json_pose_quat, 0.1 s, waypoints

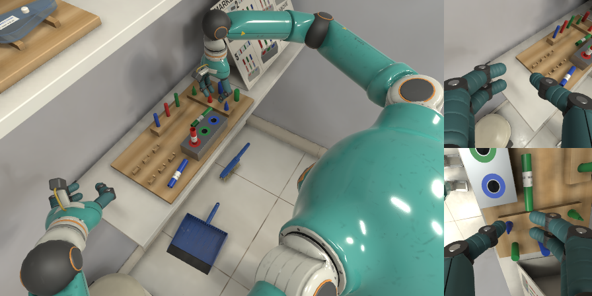R 554 -81 108, 3 4 -100, 100 4 4, 29, tips 0 -24 146, 12 22 147, -12 22 147. L 474 372 222, 69 -43 -57, -54 -84 -2, 29, tips 0 24 145, 12 -23 146, -12 -22 146. Base. Camera 64 391 790, 40 -41 -82, -73 -69 -2
{"right": {"position": [0.554, -0.081, 0.108], "rotation": [0.000, -0.691, -0.723, -0.025], "gripper": 0.029, "thumb": [0.000, -0.024, 0.146], "index": [0.012, 0.022, 0.147], "middle": [-0.012, 0.022, 0.147]}, "left": {"position": [0.474, 0.372, 0.222], "rotation": [0.123, 0.850, -0.252, 0.445], "gripper": 0.029, "thumb": [0.000, 0.024, 0.145], "index": [0.012, -0.023, 0.146], "middle": [-0.012, -0.022, 0.146]}, "base": [0.000, 0.000, 0.000]}

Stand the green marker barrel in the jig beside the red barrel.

{"right": {"position": [0.569, -0.072, 0.100], "rotation": [-0.006, -0.669, -0.744, 0.002]}, "left": {"position": [0.474, 0.372, 0.223], "rotation": [0.127, 0.850, -0.249, 0.447], "gripper": 0.030, "middle": [-0.012, -0.023, 0.146]}, "base": [-0.001, 0.000, 0.000]}
